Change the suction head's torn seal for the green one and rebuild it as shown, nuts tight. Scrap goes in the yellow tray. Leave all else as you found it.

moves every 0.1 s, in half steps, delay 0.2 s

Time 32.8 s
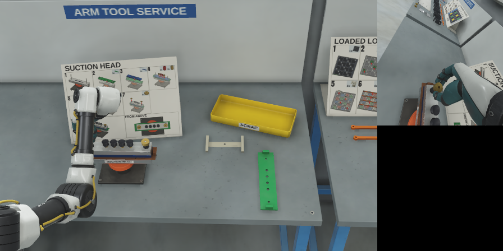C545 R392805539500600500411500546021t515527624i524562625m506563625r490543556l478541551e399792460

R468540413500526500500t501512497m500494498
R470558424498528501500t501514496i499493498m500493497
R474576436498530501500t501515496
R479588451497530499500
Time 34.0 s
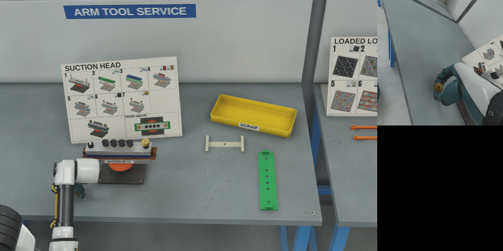C545 R383843512499600500439500579020t515527624i524562625m506563626r489543556l478541551e388818420

hold
hold
R497498499t501505499i499498499m500497499
Rt500500499i499500500m501500500
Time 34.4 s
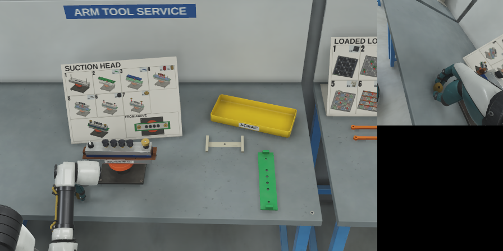C545 R383844512500600500439500579021t515527624i524562626m506563625r489543556l478541551e388818419

Rt500498500i500502500m500502500
Rt500496500i500504500m500504500
Rt500490500i500514499m500512499r500499502l500499502
R499494498t500490500i500513500m500512500r500499504l500499504
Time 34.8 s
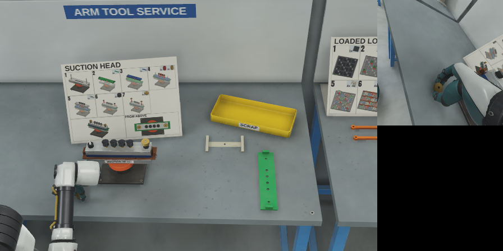C545 R383844512500600500439500579024t515525624i524563626m507564626r489543556l478541551e387818419

R500484500t500495500i500509500m500508500l500499503
R498470501499502498500r500499506l501499505
R493448507500510500500t500502500l501499504
R486426514500518500500r500499505l501499504
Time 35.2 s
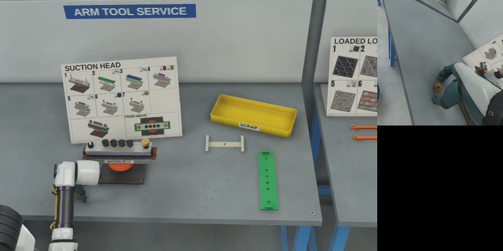C545 R383842512500600500439500579045t515516624i524576626m506576625r490542560l478540555e388817420

R481414532500528500500r500500502
R475416548499536498500r500500502
R478422563499542498500l500500501
R488430571499546498500
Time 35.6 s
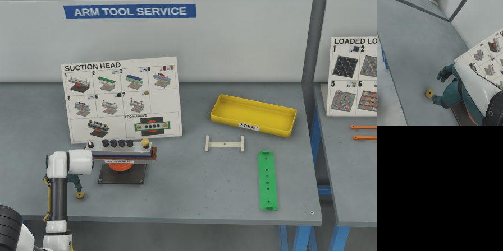C545 R380827516499600500452500588043t515518624i524576626m506576625r490541565l479539559e378815431

R509436574499546498500
R530444574502544499500
R553458561502540499500
R566470547502532499500
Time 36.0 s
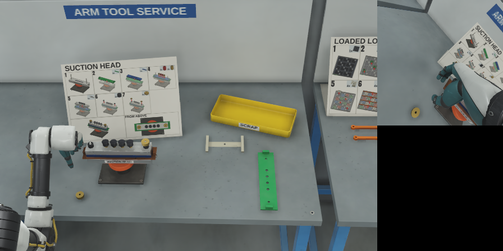C545 R380813532499600499483501599043t515518624i524576626m506576625r490541566l478539560e369807447

R556484530502520499500
R536494514502510499500
R517498503
hold
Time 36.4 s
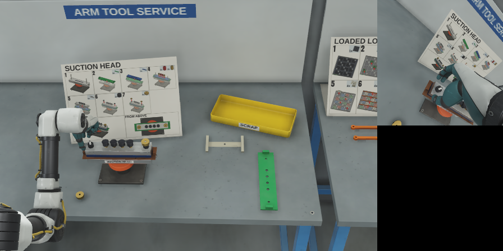C545 R392809541499600500503500600043t515518624i524576626m506576625r490541566l478539560e377803453

hold
hold
hold
R498514497t500505500i500495500m500496500
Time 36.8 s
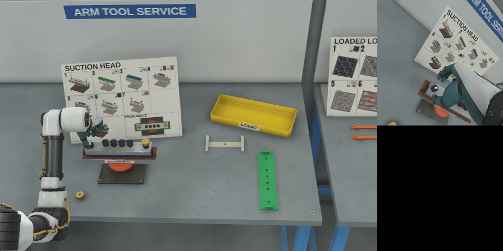C545 R393809541500600500504500600043t515518624i524576626m506576625r490541566l478539560e378804453

R498528497499500498500t500504500i500497500m500498500l501500499
R496520498t500504500i500496500m500496500l501500500
R497504499500500500500t500504499i500497499m500497499
Rt500499500i500499500m500499500
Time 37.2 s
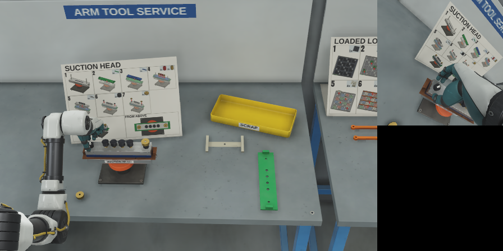C545 R393813541500600500504500600036t515522624i524573626m506573625r490541566l479539559e378805451

Rt500505499i499497499m500498499r500500499l500500499
Rt500504500i500495500m500495500r500499500l500501500
Rt500510500i500489500m500489500l500501500
Rt500509501i500490501m500489501r500500501l500500501
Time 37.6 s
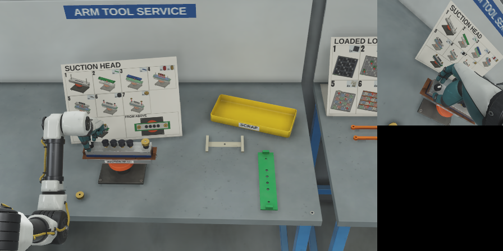C545 R393813541500600500504500600029t515525624i523569625m506570625r490541565l479539559e378805451

Rt500509500i500491500m500491500
Rt500502499i500499499m500499499r500501500l500499500
Rt501507497i499498498m500497497r500500497l500500498
Rt501513495i499496498m499495497l501500497
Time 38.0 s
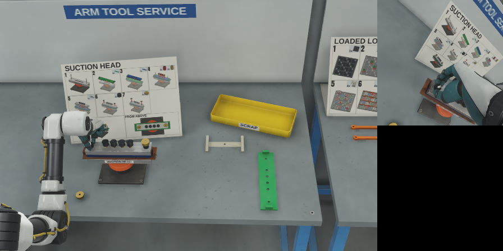C545 R393813541500600500504500600014t515531625i524560626m507561626r490540566l478539560e378805451

Ri499494498r500500497
R499494498t501512496i499493498m499494498r500500497l501501497
R497482499m500493498r500500497
R497470499l501500498
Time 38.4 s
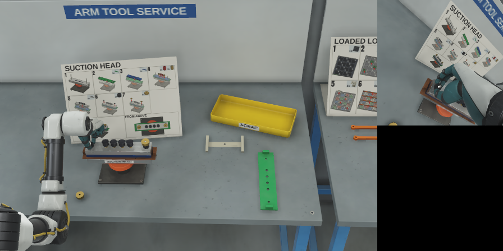C545 R393813541500600500504500600012t515533623i524560625m506561625r490540563l479539557e378805451

R497460499t500509498i499495499m500495498r500500497l500500498
R498458494t500507498i499496499m500496498l500500498
R497470478500498500500r500501497l500500498
R498488458500496500500t500508498l500501498
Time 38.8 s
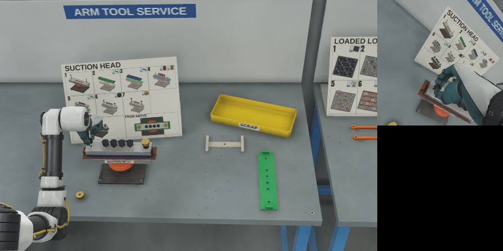C545 R393807541500600500504500600013t515533624i524560625m506560625r490540559l479540554e378803454

R497520432500488500500r500501498l500501498
R495548414500480500500
R495570414500474500500t501509497r500501499l500501499
R496582423500472500500t501511497m500495498r500501499
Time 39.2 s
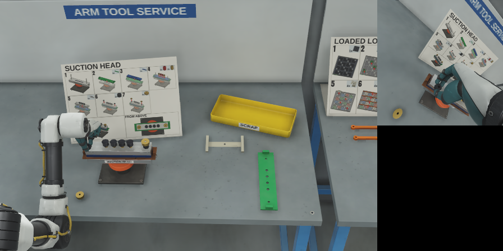C545 R393811528500600500496500600013t515532624i523560625m506561625r490541557l478541552e381810443

R497592435498472501500t501512496i499495498
R496596445498474501500m500494497r500501499
R498594461500480500500t501512496i499494498m500493497
R497580478500488500500t501513496i499493498
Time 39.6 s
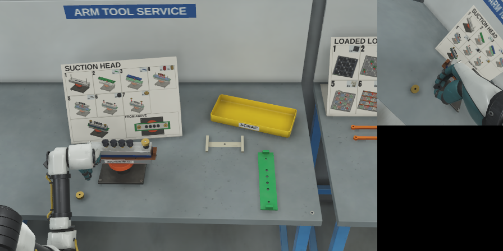C545 R393830514500600500476500597012t515533623i523560625m506561625r490542556l478542551e389817422

R498558489500494500500
R498538497
R497518499t500508498i499496499m499495498
hold
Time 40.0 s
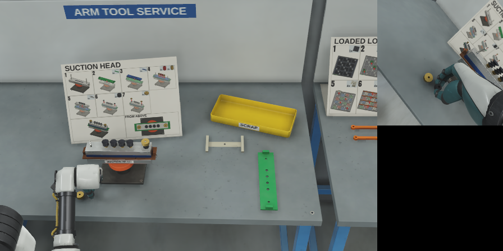C545 R393844511500600500470500595012t515533623i524559625m507561625r490543556l478542551e390818414

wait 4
R498498501
hold
hold
R498496501
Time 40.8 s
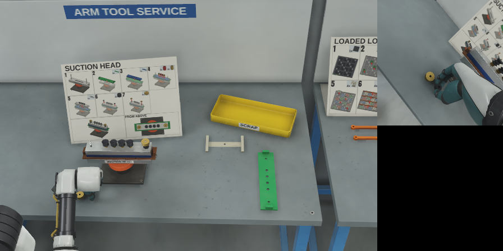C545 R393845511500600500470500595013t515533624i523560625m506561625r490543556l478542551e390818414

hold
Rt500507498i500497499m500496499
R497498499t500502500i500499500m500499500
R497500499t500499500i500501500m500501500
Rt500497500i500503500m500503500
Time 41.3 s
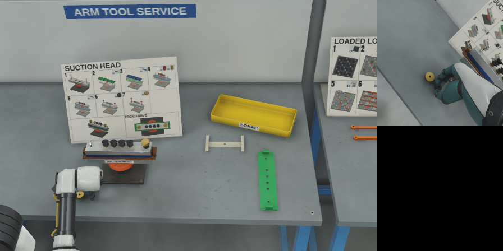C545 R393844511500600500470500595013t514533624i524560625m506561625r490543556l478542551e390818414

Rt500495500i500505500m500505500
R499496498t500485500i500515500m500515500r500500503l501498502
R499494498t501488500i500513500m500512500r500499504l501497503
R497484499r500498507l500499504
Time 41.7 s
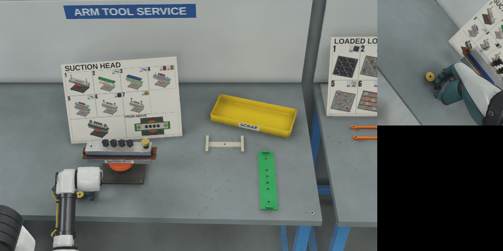C545 R393845511500600500470500595021t514528624i524564625m506565625r490543556l478542551e390818414

R498470501500502500500r500499504l500499503
R504440502500510500500r500500504l500500502
R513412501500524500500m501500500r500500502l500500502
R529398507500540500500
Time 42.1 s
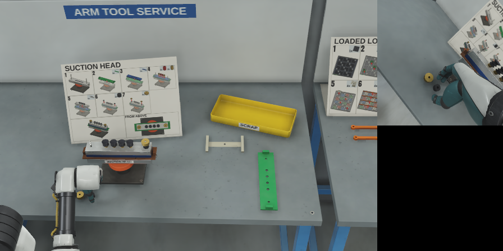C545 R393841511500600500471500596043t515518624i524575625m506575625r490541562l478539555e390818416

R547400512500552500500r500500502l500500502
R564412520500562500500
R578422527499568498500r500500502l501500502
R585436537497570499500r500499501
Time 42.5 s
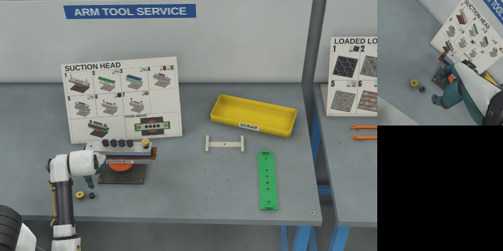C545 R401820513500600501503499600043t515517624i524575625m507575625r490541565l478539557e394815425

R591448545499572498500
R592458554499570498500l500500501
R589466561499566498500
R585474566499558498500
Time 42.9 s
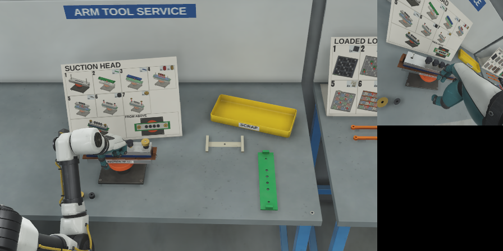C545 R420808522499600500552500585043t515517624i524575625m507575625r490540566l479539559e398807441

R578484566501550497500
R557494553501532497500
R536500539501514497500
R515502519
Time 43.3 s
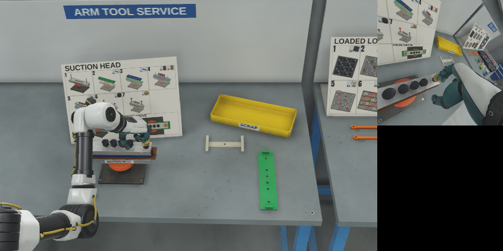C545 R437804536499600500581501558043t515518624i524575625m507575625r490540566l479539560e399796456

hold
R499498498
hold
hold
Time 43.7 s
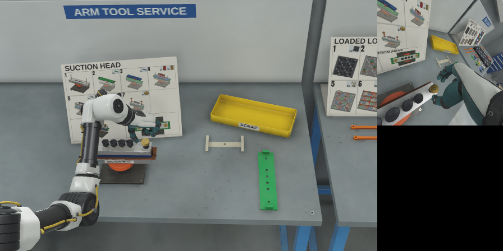C545 R441804539500600500583500555043t515518624i524575625m507575625r490540566l479539560e400794458

hold
hold
R496512498t500505500i500496500m500495500
R496526498
R498526497i500496500m500495500
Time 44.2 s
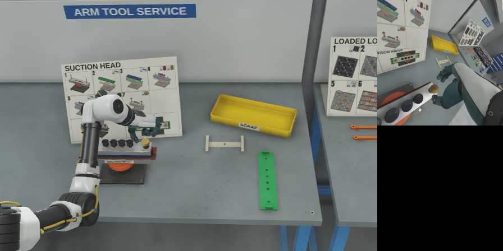C545 R441805540500600500583500556042t515518624i524575625m507575625r490540566l479539560e400794458

R499516498t500503500i500496500m500495500
R498508497t500503500i500496500m500495500
Ri500496500m500495500
Rt500503500i500496500m500495500
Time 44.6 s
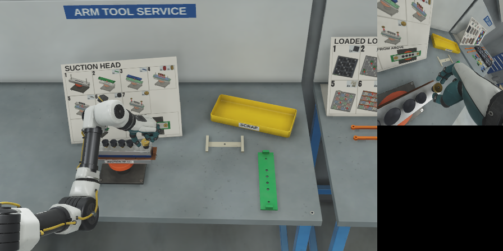C545 R441810539500600500583500556031t515523624i524569625m507568625r490540566l479539560e399796456

Rt500503500i500496500m500495500
Rt500503500i500496500m499500500
Rt499503500i500496500
Rt499504500i500496500
